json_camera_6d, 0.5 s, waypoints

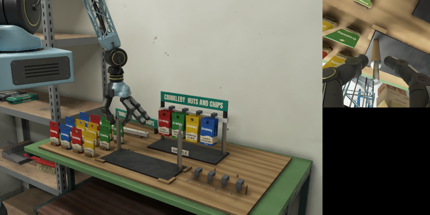R -189 57 1491, 1 96 26, 97 6 -23, 29, tips 0 -27 176, 30 124 157, 0 25 178, -30 123 159. Camera 614, 0 -96 -26
{"arm": {"position": [-0.189, 0.057, 1.491], "rotation": [0.239, -0.257, 0.937, 0.971, 0.058, -0.232], "gripper": 0.029, "thumb": [0.000, -0.027, 0.176], "index": [0.030, 0.124, 0.157], "middle": [0.000, 0.025, 0.178], "ring": [-0.030, 0.123, 0.159]}}

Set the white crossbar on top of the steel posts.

{"arm": {"position": [-0.189, -0.009, 1.473], "rotation": [0.238, -0.258, 0.936, 0.971, 0.058, -0.231], "gripper": 0.029, "thumb": [0.000, -0.027, 0.176], "index": [0.030, 0.124, 0.158], "middle": [0.000, 0.025, 0.178], "ring": [-0.030, 0.125, 0.157]}}
